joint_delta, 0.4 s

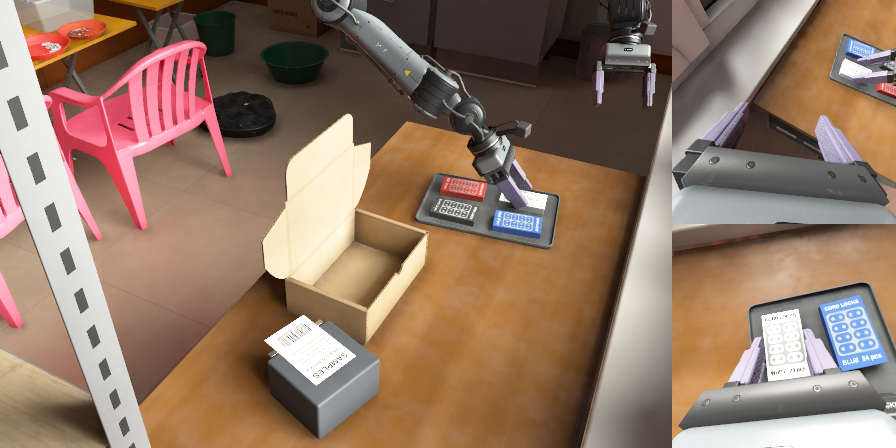R joints -2 31 -26 84 -27 -20 -157, 456 -204 26, 51 40 -76, 62 -78 0, 53. L joints -14 16 -16 112 -31 -47 -162, 421 96 147, 53 -41 -74, -61 -80 0, 94. Torso joints 550. Base. Camera 1210 -1076 761, -70 40 -60, 50 87 -1

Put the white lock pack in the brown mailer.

R478524523568494462550487 B500500500
